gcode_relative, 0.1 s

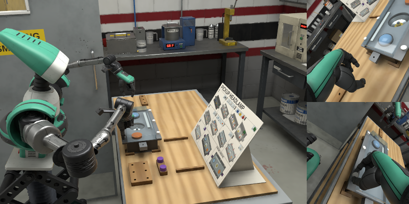R 389 -64 93, 0 0 -100, 4 100 0, 5, tips 15 33 124, 16 59 126, 7 45 63, -11 43 56, -22 42 51. L 449 318 136, 1 0 -100, -87 49 -1, 22, tips 15 -21 124, 15 -73 125, 6 -43 74, -10 -40 66, -21 -39 59. Base. Camera 348 -1270 773, 14 91 -40, 99 -17 -3

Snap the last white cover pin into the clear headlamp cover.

T1 G91 G1 X0.1 Y0.4 Z1.8 A0.0 B0.0 C0.0 S6.6
T1 M100 (thumb) 0.1 -1.1 0.1
T1 M100 (index) -0.1 1.2 0.2
T2 G91 G1 X0.0 Y0.0 Z0.0 A0.0 B0.0 C0.0 S22.0
